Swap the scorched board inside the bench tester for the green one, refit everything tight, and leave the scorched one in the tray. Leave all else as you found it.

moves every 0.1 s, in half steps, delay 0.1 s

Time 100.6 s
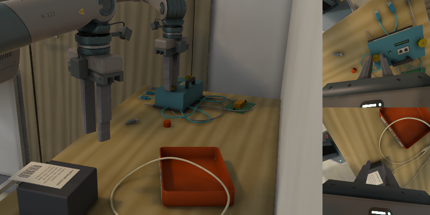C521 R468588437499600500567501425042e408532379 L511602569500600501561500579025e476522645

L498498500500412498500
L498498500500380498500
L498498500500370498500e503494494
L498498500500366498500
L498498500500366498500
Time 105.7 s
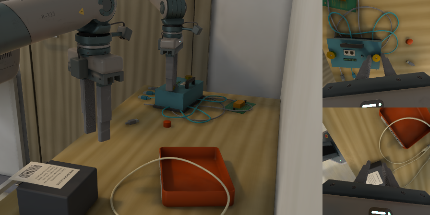C521 R468588438499600500567501425042e408532379 L511601569500600500474500403035e475518645

L496498499502636500500
L496498499500634500500e504508497
L498498498500634500500
L498498500500634500500e503502496
L498498500500636500500
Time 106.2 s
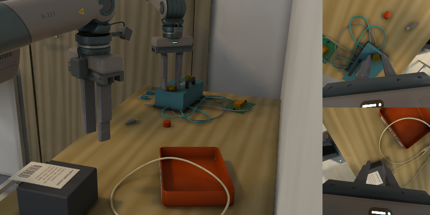C521 R469588438499600500567501425042e408532379 L511602569500600500403500477035e476519645

L498498500500636500500
L498498500500636500500e503504496
L498498500500634500500
L498498500500634500500
L498498498500634500500e505502493
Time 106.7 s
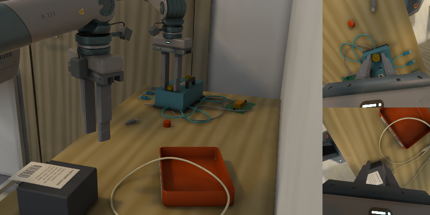C521 R468588438499600500567501425042e408532379 L511602569500600500421500561035e476520645

L498498498500636500500
L498498498500636500500
L496498501500636500500e503504496
L496498501500634500500
L498498500500610500500
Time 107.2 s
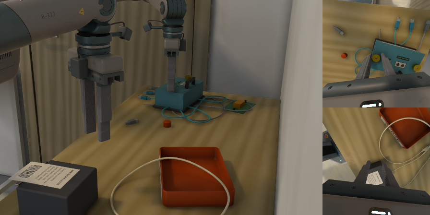C521 R468588438499600500567501425042e408532379 L511602569500600500507500600035e476521645

L498498498500570500500
hold
hold
L498498500500502500495
hold
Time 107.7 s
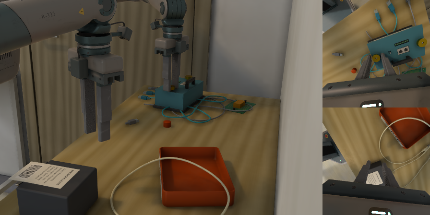C521 R469588438499600500567501425042e408532379 L511602569500600500562500578035e476522645

L498498500500500500495
hold
L498498500500498500495
hold
L498498500500500498495
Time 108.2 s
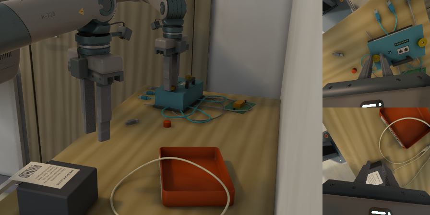C521 R468588438499600500567501425042e408532379 L511602569500600500562500578025e476522645

L498498500500500498504
hold
hold
L498496500500456500500e502494498
L498496500500412500500
L498496500500380498500
